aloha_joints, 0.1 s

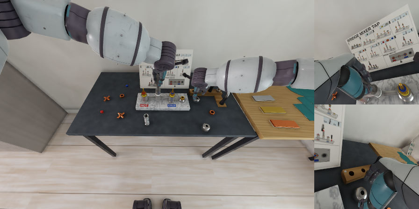R joints 119 47 -118 106 49 -82 121, 740 -292 853, 1 -1 -100, 63 -77 2, 60, tips 21 18 153, 34 98 154, 9 99 155. L joints 132 23 -117 110 62 -78 113, 718 -1 981, -1 1 -100, -94 -35 0, 6, tips 21 -46 153, 33 -70 154, 9 -75 154. Torso joints 458. Base. Head 1 52. Camera 202 2 1409, 62 1 -78, 2 -100 0
[2.309, 0.406, -2.042, 1.913, 1.084, -1.365, 1.968, 0.05, 0.021, -0.046, 0.153, 0.033, -0.070, 0.154, 0.009, -0.075, 0.154, 2.068, 0.821, -2.057, 1.855, 0.853, -1.430, 2.115, 0.50, 0.021, 0.018, 0.153, 0.034, 0.098, 0.154, 0.009, 0.099, 0.155, 0.458, 0.000, 0.000, 0.000, 0.017, 0.901]

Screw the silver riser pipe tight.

[2.324, 0.520, -2.071, 1.960, 0.984, -1.034, 1.557, 0.00, 0.025, -0.075, 0.141, 0.031, -0.058, 0.150, 0.008, -0.062, 0.148, 2.065, 0.820, -2.058, 1.850, 0.854, -1.426, 2.113, 0.50, 0.021, 0.018, 0.153, 0.034, 0.098, 0.154, 0.009, 0.098, 0.155, 0.458, 0.000, 0.000, 0.000, 0.017, 0.901]
